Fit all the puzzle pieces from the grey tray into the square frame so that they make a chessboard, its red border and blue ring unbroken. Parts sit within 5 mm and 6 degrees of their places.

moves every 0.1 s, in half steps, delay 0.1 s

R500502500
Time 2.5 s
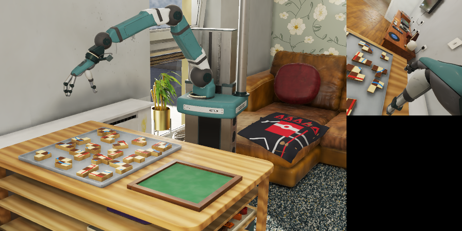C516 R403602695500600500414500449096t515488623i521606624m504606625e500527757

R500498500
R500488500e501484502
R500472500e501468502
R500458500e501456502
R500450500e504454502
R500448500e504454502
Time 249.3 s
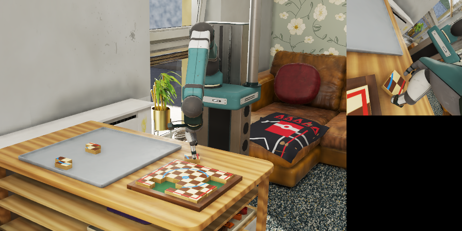C516 R520646637513599500500500600044t515506624i515587625m507544573e529540677

R495450503471460474500m500500501
R491476504461442466500
R490490503460432467500
R491494501458428471500
R494498502459426477500
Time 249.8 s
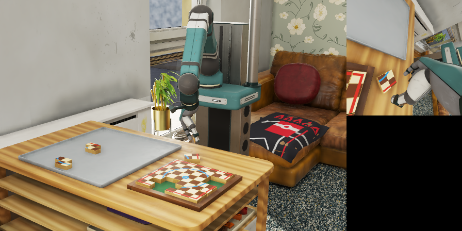C516 R519633637537592485467528590044t515506624i515587625m507544574e528524689

R496498501458424483500
R496500498460422489500
R497500495462420495500
R497500495464420498500
R498500497466420504500
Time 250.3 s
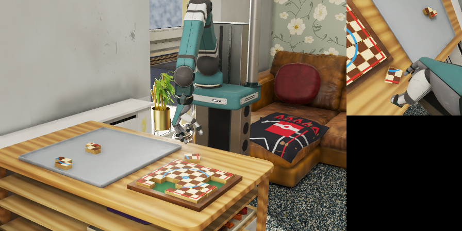C516 R518632636559580489428559536044t515506624i515587625m507544574e527515699

R500502497467418509500
R502502496469418515500
R502502496471420518500
R502500496472420522500
R505502497472420527500
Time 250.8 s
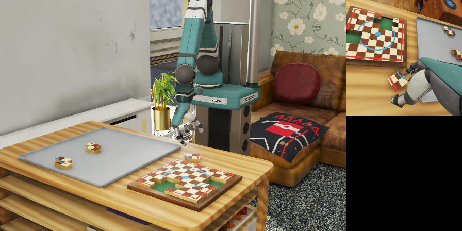C516 R518632636553585508423551463044t515506624i515587625m507544574e528511705

R506504498475422530500
R507506500475424535500
R508508501476424539500
R510510503478426542500
R510520503480430544500
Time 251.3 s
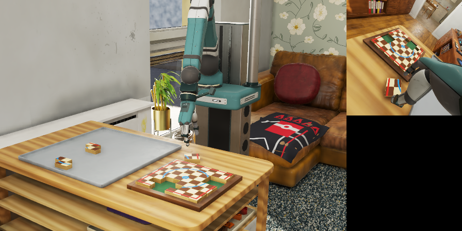C516 R518633636518598513458519411044t515506624i515587625m507544574e531508709

R508536501483440542500
R507548503486456532500
R504554502
R503546500498494504500
hold
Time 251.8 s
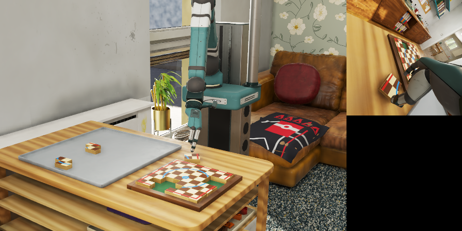C516 R518642636484599500499500400044t515506624i515587625m507544574e531512703

hold
R500500500
hold
R499508498
R499516498
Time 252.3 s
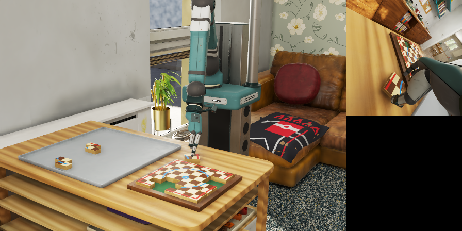C516 R519645636484599500500500400044t515506624i515587625m507544574e531514701

R499524498
R498532501
R498528501
hold
hold
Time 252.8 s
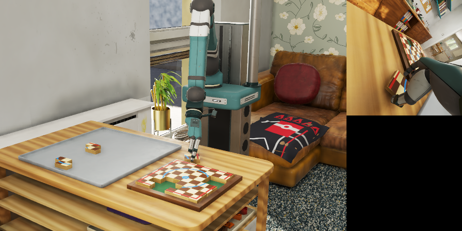C516 R518650636484599500499500400044t515506624i515587625m507544574e530517696

hold
Rt500506500i500494500
hold
Ri500494500
Rt500500501i500499500
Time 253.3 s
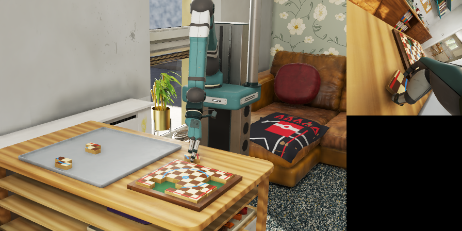C516 R518651636484599500499500400038t515510625i515582625m507544574e530517696

Rt500504500i500495500m500500499
Rt500507500i500493500m500500497
R500502500500508493500
R497502500498524484500t501507500i501493500m500500497
R496502501497536475500m500500497
R494504502495546469500m500500497
R494504502491550467500
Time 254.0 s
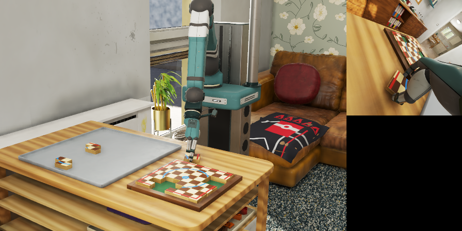C516 R518651636497600500481500402036t515511625i515581626m507544570e529517696

R492504503488550466500m500500497
R493506505484548467500
R493506505481548467500
R495506506477546467500m500501498
R494506509472546468500
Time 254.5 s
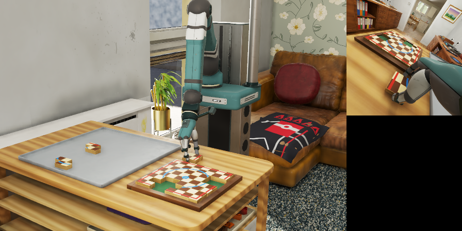C516 R518651636524596483441500419037t515511625i515581626m507544566e527518696

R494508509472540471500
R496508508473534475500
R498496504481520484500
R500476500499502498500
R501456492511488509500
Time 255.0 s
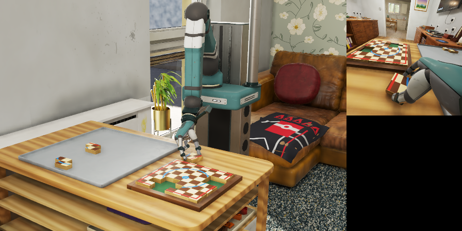C516 R518650637534583456421500439037t515511625i515581626m507545565e524523692

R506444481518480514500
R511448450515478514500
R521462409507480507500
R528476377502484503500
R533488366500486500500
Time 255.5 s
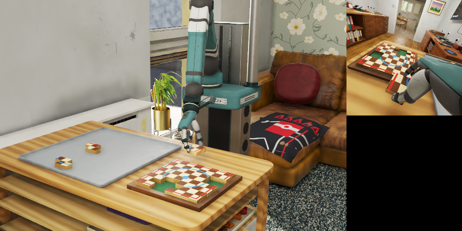C516 R521639624532590471432500427037t515511625i515581626m507545565e529514700

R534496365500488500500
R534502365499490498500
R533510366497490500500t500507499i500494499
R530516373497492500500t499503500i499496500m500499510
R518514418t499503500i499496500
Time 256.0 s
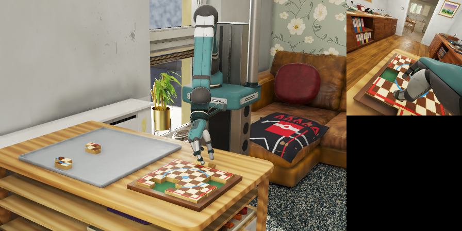C516 R529638590534590474440500420024t516519624i516572625m507545565e533525687

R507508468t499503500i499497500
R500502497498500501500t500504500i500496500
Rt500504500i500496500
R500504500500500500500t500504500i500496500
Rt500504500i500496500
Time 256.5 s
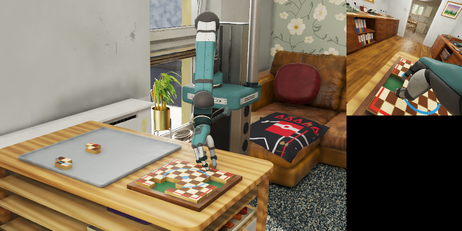C516 R531639582535590474441500419016t515524624i515567625m507544575e534531682

Rt500504500i500496500
R500500500t500497500i500504500
R500488500t500484500i500519500
R500472500t500480500i500523500
R493460510i500516500
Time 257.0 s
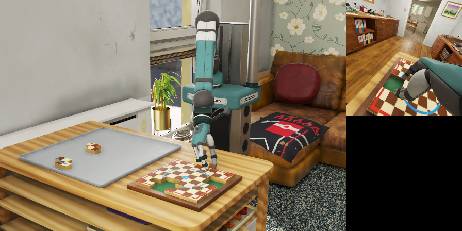C516 R531637583535590474441500419027t515518625i515576626m507544575e534531683

R485458520500502500500
R479470529500504500500
R480486531500504500500
R486498522
hold
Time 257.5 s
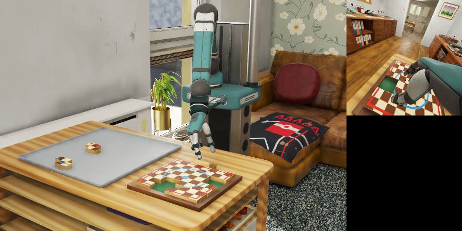C516 R527630588534590473439500421043t515507624i515586625m507544575e533524689

hold
hold
R505496528491498504500
R511494561480496507500
R517498593471492511500
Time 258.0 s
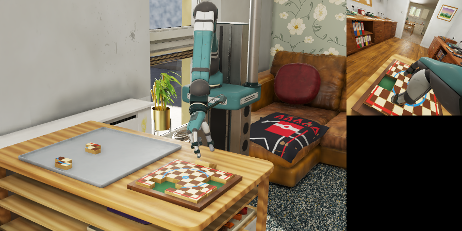C516 R527629592533590470440495420043t515507624i515587625m507544575e533522691

R521512605468492513500
R521526605467492516500
R520538594470492514500
R515544566480496509500
R510544535488498504500
